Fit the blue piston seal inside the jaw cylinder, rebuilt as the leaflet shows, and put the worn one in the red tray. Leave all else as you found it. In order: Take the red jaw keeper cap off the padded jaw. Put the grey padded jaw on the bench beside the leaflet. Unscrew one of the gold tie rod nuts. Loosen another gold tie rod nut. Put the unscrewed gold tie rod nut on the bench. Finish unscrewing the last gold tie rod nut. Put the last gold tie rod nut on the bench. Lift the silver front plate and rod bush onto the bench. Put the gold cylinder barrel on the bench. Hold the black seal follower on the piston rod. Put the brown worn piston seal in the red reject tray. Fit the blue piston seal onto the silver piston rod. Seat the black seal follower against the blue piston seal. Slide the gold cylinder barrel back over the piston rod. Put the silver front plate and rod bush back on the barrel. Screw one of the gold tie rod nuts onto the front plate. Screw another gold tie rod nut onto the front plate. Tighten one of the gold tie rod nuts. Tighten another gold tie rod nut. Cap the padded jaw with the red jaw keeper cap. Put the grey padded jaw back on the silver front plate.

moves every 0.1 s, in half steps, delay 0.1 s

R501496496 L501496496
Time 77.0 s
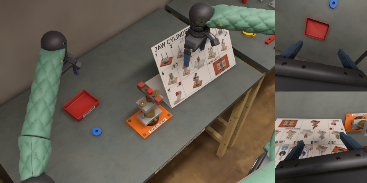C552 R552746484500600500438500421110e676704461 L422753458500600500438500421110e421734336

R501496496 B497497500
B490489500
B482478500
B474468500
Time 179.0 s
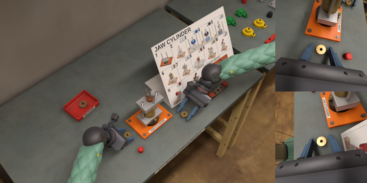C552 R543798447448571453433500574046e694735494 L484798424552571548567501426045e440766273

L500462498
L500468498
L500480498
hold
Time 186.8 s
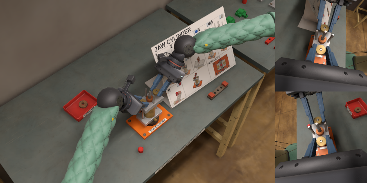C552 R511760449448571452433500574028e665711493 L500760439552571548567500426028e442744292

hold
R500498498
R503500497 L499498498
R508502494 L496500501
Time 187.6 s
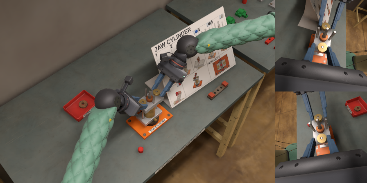C552 R515761451447570453433499574034e669713494 L497761437552571547567500426034e442746290

R483498502 L516498492
R462496477 L535496517
R463496465 L538496532
R485496470 L518496527
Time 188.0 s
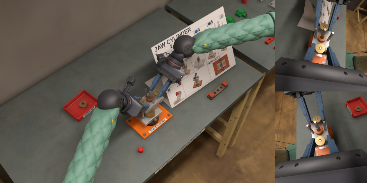C552 R509761448448571452432500574035e663710493 L502761440552571548568500426034e443745294

R515496489 L488496505
R538496515 L466496478
R536496529e529530509 L464496463e493512468
R515496524 L483496467
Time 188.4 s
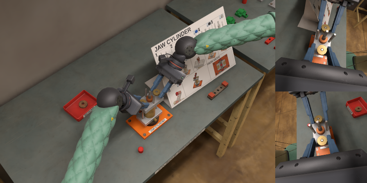C552 R514761450447570453433499574035e668713493 L498761438552571547567500426034e442746290

R488496507 L511496486
R464496479 L535498517
R463498465 L538498532
R485498470 L518498527
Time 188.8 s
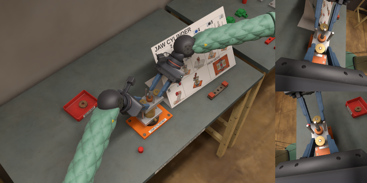C552 R510761449448571452432500574036e665712494 L501761439552571548568500427035e442745291

R515496489 L488496505
R538494515 L466496478
R536494529 L464496463
R517496525 L481496467e496508474
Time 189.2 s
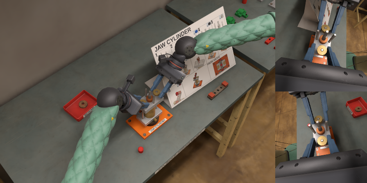C552 R513761450447570453433499574035e666711493 L499761439552571547567500426035e442746293

R488496505 L511496486e500498500
R464498479e446492504 L537498517e504496534
R463500465e442488501 L540498532
R485500470e467494500 L518500527
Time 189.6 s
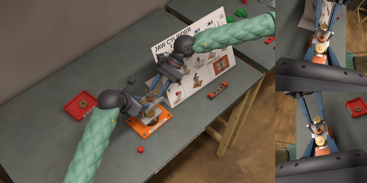C552 R509761448448571452432500574035e663711493 L502761440551571548568501426034e443744293

R513498489e500504502 L488498505
R538494515e530520505 L466496478
R538494530e529526507 L464496463
R517496525e504518507 L481496467
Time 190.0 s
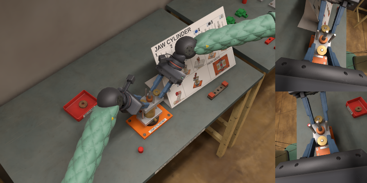C552 R514761451447570453433500574035e669713493 L498761438552571547567500426034e442746290

R486498505e472504506 L513496489
R462498479 L535498517
R463498465 L538498532
R485498470 L518498527
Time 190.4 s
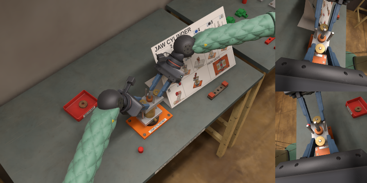C552 R509761448448571452432500574035e663711493 L502761440552571548568500426034e443745294

R515496489 L488498505
R538496515 L466496478
R538496530 L464496463
R515496524 L483494467
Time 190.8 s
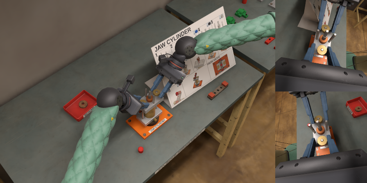C552 R514761450447570453433499574034e668712493 L498761438552571547567500426034e442746290

R486496505 L511496486
R464498479 L535498517e505494532
R465498465 L538500532
R487498470 L518500527
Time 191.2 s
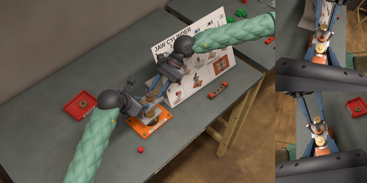C552 R510761449448571452432500574035e665711493 L501761439552571548568501427035e442745291

R513496489 L490498508
R537494517e529522507 L466496478
R541496526e531530509 L461494466
R526496512e513520507 L473494477
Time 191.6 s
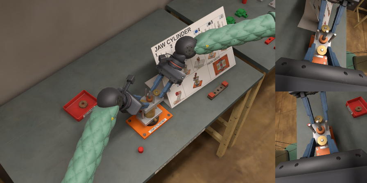C552 R514761450447570453433499574035e669713493 L498761438552571547567500426035e442746291

Re493508504 L489496493
hold
hold
R495500503 L504498491
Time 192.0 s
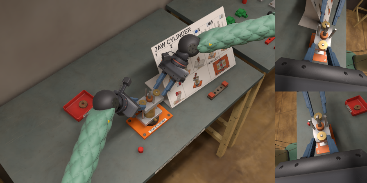C552 R515761451447571453433499574035e670713493 L497761437552571547567500426035e442746290

R485502505 L515500489
R468500486 L531500507
R461498466 L541498528
R475496465 L528498529
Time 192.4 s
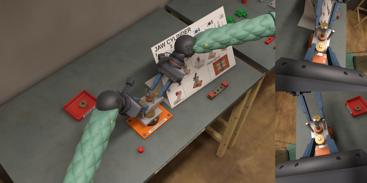C552 R510762448448571452432500574035e664711493 L502762439552571548568500427035e442745293

R503496478 L500498516
R530496505 L474496490
R541494528e533530508 L461494466e495514470
R526496527 L473494465e495510470
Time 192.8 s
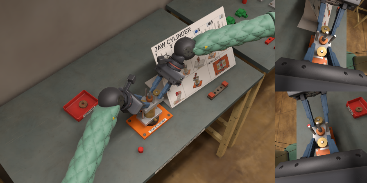C552 R512762449447571453433499574036e665710493 L500762440552571547567500426035e442746294

R500496516 L499496477e497506485
R472498489 L528496505
R459500466 L539498528
R473498465 L528500529
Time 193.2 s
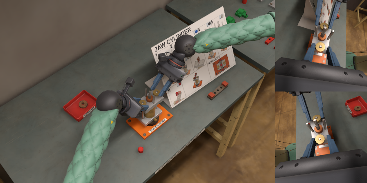C552 R510762448448571452432500574035e664711493 L501762439551571548568501427035e442745293

R503496480 L502498517
R532496505 L474496490
R543496527 L461494466
R526496527 L472496462
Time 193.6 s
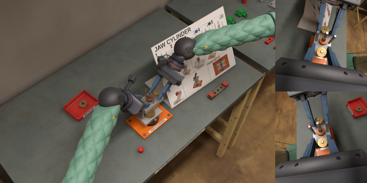C552 R513762450447570453433499574036e668712493 L499762439552571547567500426035e442746291

R499496514 L500496475
R472498489e452498505 L528498505
R460500468e440488502 L541498528
R475498467e457488500 L530498530
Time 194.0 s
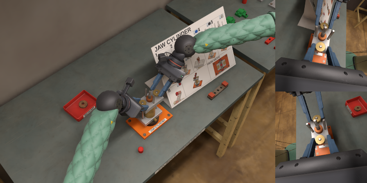C552 R511762450448571452432500574035e666712493 L500762438552571548568500427035e442746290

R501496478e485498501 L502498519
R530496503e518514504 L474496490
R541494528e534524506 L461494464
R528496529e517522506 L472494462
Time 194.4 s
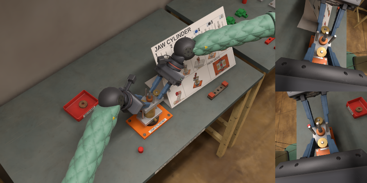C552 R512762449447571453433499574036e665711493 L500762440552571547567500426035e443746294

R501496515e486510505 L499494477
R470498489e454492503 L527498506
R458498469e438484500 L539500528
R469498476e453488499 L528500529
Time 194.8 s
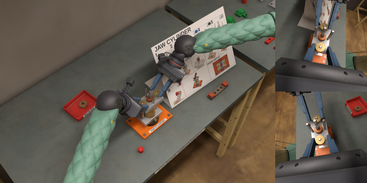C552 R510762448448571452432500574036e663711493 L501762439552571548568501427035e442746293

R486498490e473498502 L502498517
Re485504503 L474496490
L461498466e494514472
L470498462e495510470
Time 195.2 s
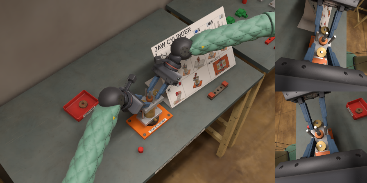C552 R508762447448571452432500574035e661710493 L499762438552571547567500426035e442746291

L499496477e498502489
L530498505
L544496529
L538496523
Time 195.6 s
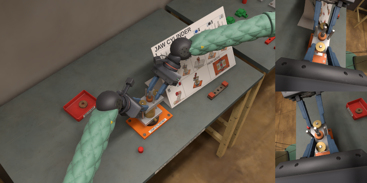C552 R508762447448571452433500574035e662710493 L501762439552571548568500427035e442745293

hold
hold
hold
R508496494
